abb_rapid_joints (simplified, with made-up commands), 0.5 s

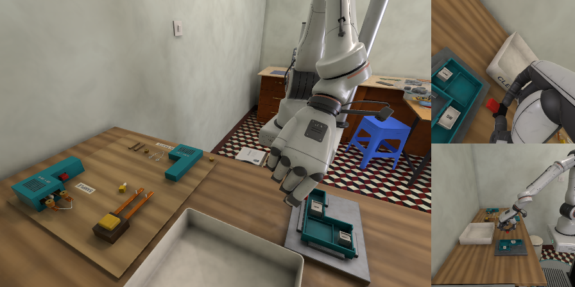R joints -22 0 129 -52 31 38, 535 119 90, -3 -23 -97, 99 11 -6, 11, tips 25 44 154, 25 87 156, 9 64 89, -14 60 80, -31 60 72. Torso joints 479. Base. Camera 925 174 433, -71 -48 -51, -57 82 0
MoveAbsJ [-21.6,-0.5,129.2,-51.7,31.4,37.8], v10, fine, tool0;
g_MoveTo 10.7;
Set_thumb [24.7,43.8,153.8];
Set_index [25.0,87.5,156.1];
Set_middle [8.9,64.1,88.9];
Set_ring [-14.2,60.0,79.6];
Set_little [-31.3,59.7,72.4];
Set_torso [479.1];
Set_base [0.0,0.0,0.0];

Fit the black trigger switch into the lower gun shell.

MoveAbsJ [-31.6,-1.1,133.4,-55.9,33.0,48.9], v200, fine, tool0;
g_MoveTo 0.0;
Set_thumb [25.5,52.3,150.7];
Set_index [26.3,79.5,152.8];
Set_middle [8.9,64.2,88.8];
Set_ring [-14.4,60.3,79.2];
Set_little [-30.8,59.6,72.4];
Set_base [0.1,0.0,0.0];
